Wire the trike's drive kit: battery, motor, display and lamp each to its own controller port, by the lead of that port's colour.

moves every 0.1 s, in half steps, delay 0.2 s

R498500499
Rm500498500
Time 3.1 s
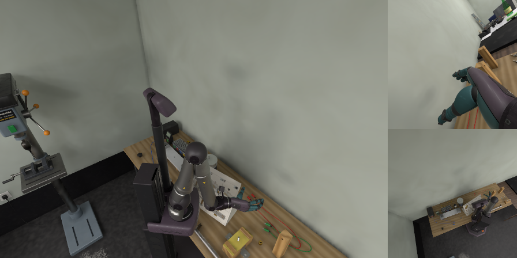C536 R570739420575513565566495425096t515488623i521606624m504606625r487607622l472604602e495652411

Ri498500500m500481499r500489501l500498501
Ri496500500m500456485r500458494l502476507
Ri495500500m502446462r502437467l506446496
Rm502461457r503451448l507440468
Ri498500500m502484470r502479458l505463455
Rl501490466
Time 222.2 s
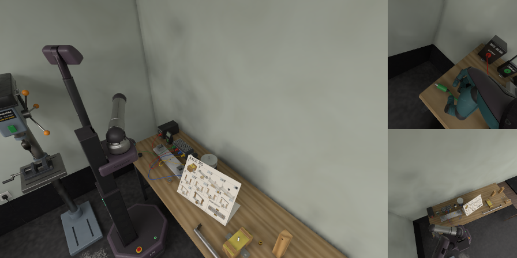C536 R339807611485598509554501584013t517527607i517567608m506544574r490540566l479540559e354672588

R487528512500500500500
R491522504
R495516502
R498512499
hold
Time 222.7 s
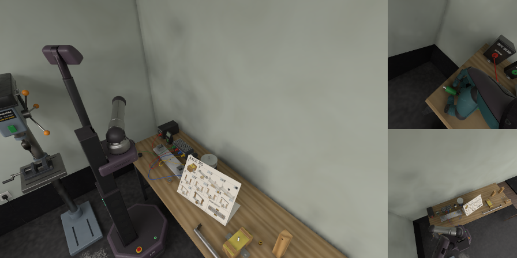C536 R335814616486598509553500585014t517527606i517567608m506544574r490540566l479540559e351678588

hold
hold
R501500498t500504501i500495500
R501498498
R501496498i501495500
Rt501503500i501495500
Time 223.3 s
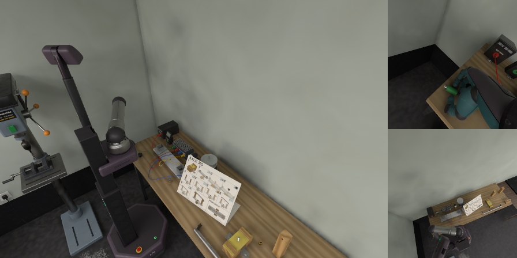C536 R335814616485598509553500585013t517527606i517566608m506544574r490540566l479540559e351679589

R501498498i500495500
Rt500502500i500495500
Rt500503500i500497500
Rt501507496i502493496m500500499r500500499l500500499
Rt502515491i503486490m500500497r500500497l500500497
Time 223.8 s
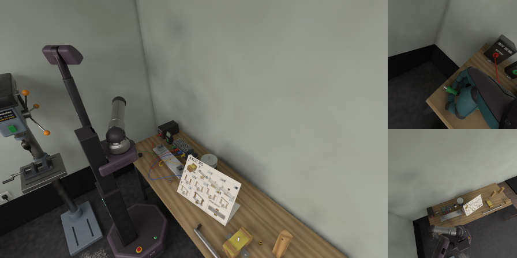C536 R335814616485598509553500584005t518532607i518559608m506544574r490540566l479540559e351679589

Rt503521487i505480485
Rm500500497r500500497l501500498
Rt502521488i504479486m500500497r500500497l501501498
Rm500500497l501501498
Rm500500497r500500497l500500498
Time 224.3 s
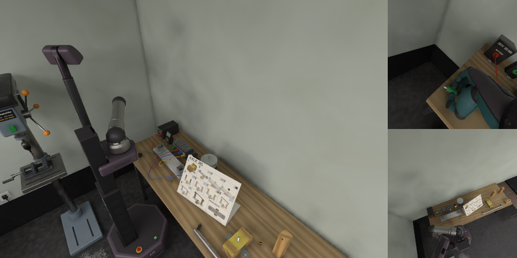C536 R335814616485598509553500585000t518535605i519557607m507544571r490540563l479540556e351679589

Rm500500497l500500498
Rt503520487m500500497r500501497l500500498
R501490498
R504476497502502501500m500500497l500501498
R516460499504510500500m500501498r499501499
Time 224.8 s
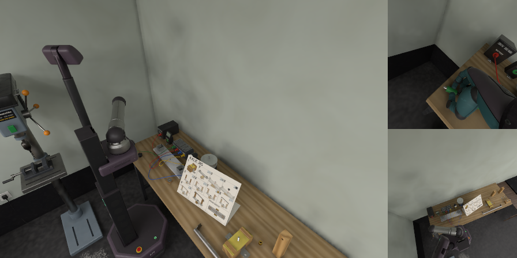C536 R335814616485598509553500585000t517535605i519557608m507544566r490540559l479540553e351679589

R535450502511522501500
R552446504516534499500
R563446504519540498500r500501499
R566446506520544496500
R567446504520544496500
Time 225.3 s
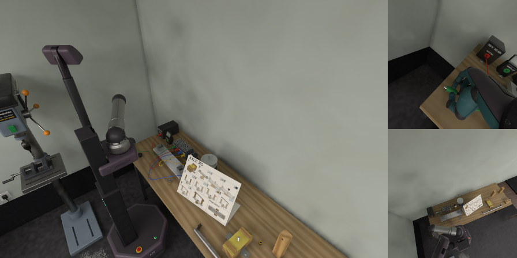C536 R339807617486598515561496579001t518535605i519557608m507545563r490541557l478541551e353673588

R568446507521544495500
R569446505519544494500
R569448505520544492500
R571452506518544491500e505480494
R575460506515544492500
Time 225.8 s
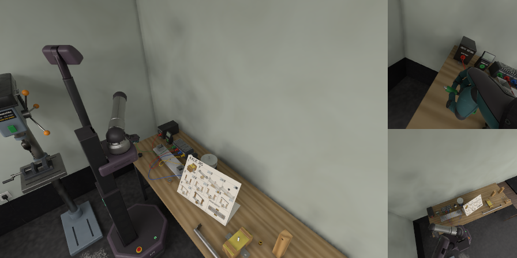C536 R352797619495595530580486558001t518535605i519557608m507545563r490542556l478541551e356667587

R580470506513544491500
R587482505510546494500
R594494504507546495500
R601506504504548496500
R606514502504548497500
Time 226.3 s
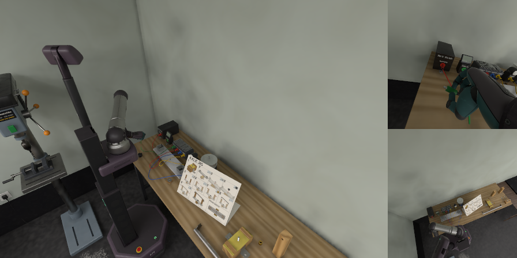C536 R370788621513591540594476525001t518535605i519557608m507545563r490542556l478541551e359665586

R608520503503548499500
R609522501503548499500
R604522503501548498500
R597524502498548499500
R586524503497548501500
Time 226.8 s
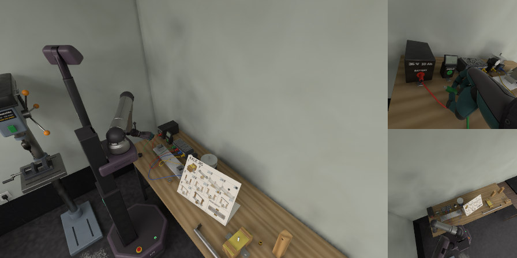C536 R392791622527589536596474492001t518535605i519557608m507545563r490542556l478541551e370669588

R573524501495548502500
R560522501494548504500
R545522500491548504500
R536524500490546506500
R527524500490546506500
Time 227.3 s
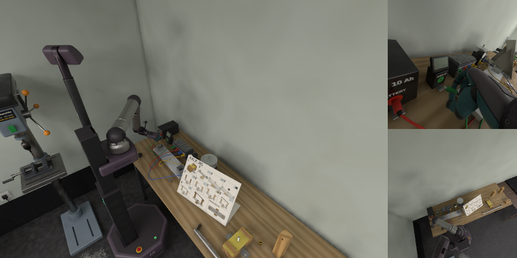C536 R409796623537590522588474461001t518535605i519557608m507545563r490542556l478541551e381677589

R523524498489546508500t504520488i505479484r500501499
R523524498488546510500
R523524498490546511500
R523522498490544511500
R519520498493536510500
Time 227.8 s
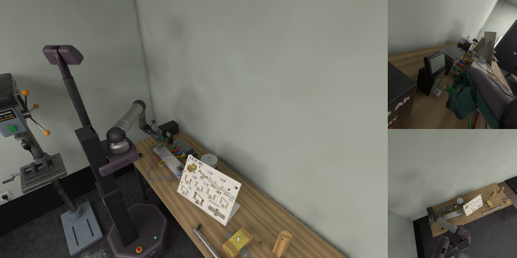C536 R415802622537593503572474436001t518535605i519557608m507545563r490543556l478541551e388689589

R514514498495528506500
R508508497497518505500
hold
hold
hold
